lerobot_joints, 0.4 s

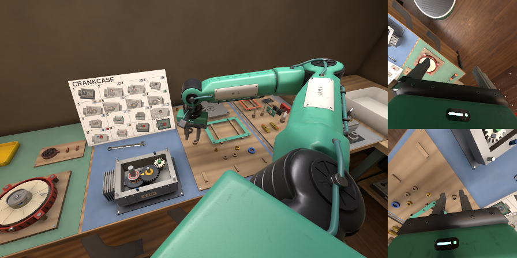R joints 109 83 -118 123 -93 80 -83, 435 -427 103, 0 1 -100, 84 54 1, 34. L joints 151 55 -124 108 126 -99 46, 465 315 429, 0 0 -100, 0 100 0, 110. Torso joints 629. Base. Head -49 42. Camera 109 -63 596, 49 -55 -68, -75 -66 0
{"right_j1.pos": 109.2, "right_j2.pos": 82.8, "right_j3.pos": -118.4, "right_j4.pos": 122.6, "right_j5.pos": -93.0, "right_j6.pos": 80.5, "right_j7.pos": -83.1, "right_grip.pos": 31, "left_j1.pos": 151.3, "left_j2.pos": 54.7, "left_j3.pos": -123.5, "left_j4.pos": 108.1, "left_j5.pos": 126.3, "left_j6.pos": -99.0, "left_j7.pos": 46.1, "left_grip.pos": 100, "t1.pos": 628.7, "forward.pos": 0.0, "left.pos": 0.0, "turn_left.pos": 0.0, "pan.pos": -48.7, "tilt.pos": 42.4}

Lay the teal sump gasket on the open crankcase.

{"right_j1.pos": 107.5, "right_j2.pos": 91.4, "right_j3.pos": -117.5, "right_j4.pos": 121.2, "right_j5.pos": -95.9, "right_j6.pos": 81.4, "right_j7.pos": -74.2, "right_grip.pos": 31, "left_j1.pos": 151.2, "left_j2.pos": 54.6, "left_j3.pos": -123.5, "left_j4.pos": 108.0, "left_j5.pos": 126.3, "left_j6.pos": -99.0, "left_j7.pos": 46.1, "left_grip.pos": 100, "t1.pos": 628.7, "forward.pos": 0.1, "left.pos": -0.1, "turn_left.pos": 0.0, "pan.pos": -48.5, "tilt.pos": 42.4}
